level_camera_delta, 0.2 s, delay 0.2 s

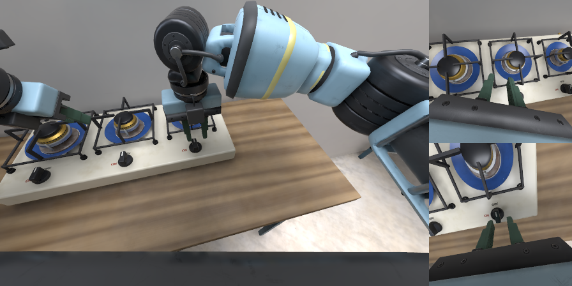R -45 300 262, 0 100 -1, 97 0 24, 28. L -313 248 264, 4 87 49, 100 1 -10, 28. Base. Head 0 52. Camera 419, 0 79 62, 100 0 0

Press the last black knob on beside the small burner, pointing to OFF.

R571450498 L500500500 B500500500 E501500
